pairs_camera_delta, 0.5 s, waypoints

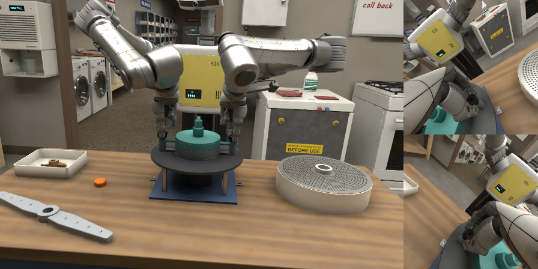R -115 -8 879, -3 95 32, -5 -32 95, 23, tips 15 30 135, 27 69 136, 7 68 135, -11 46 60. L 94 4 869, -3 95 32, 5 32 -95, 22, tips 15 -31 134, 27 -68 136, 6 -69 136, -11 -46 60. Base. Camera 1245, 4 -95 -31

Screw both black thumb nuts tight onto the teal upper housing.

R: position x=+0 y=+1 z=+0 rotation rx=+1.4 ry=-51.8 rz=-17.2 grip=+17 thumb thumb_x=-1 thumb_y=-7 thumb_z=-1 index index_x=-1 index_y=+9 index_z=-1 middle middle_x=+0 middle_y=+10 middle_z=+0 ring ring_x=+0 ring_y=-3 ring_z=+9 | L: position x=+1 y=+2 z=-1 rotation rx=+1.4 ry=-51.8 rz=-16.9 grip=+18 thumb thumb_x=-2 thumb_y=+7 thumb_z=+0 index index_x=-1 index_y=-10 index_z=-1 middle middle_x=+0 middle_y=-9 middle_z=-1 ring ring_x=+0 ring_y=+3 ring_z=+9 | base forward=+0 left=+0 turn_left=+0.0
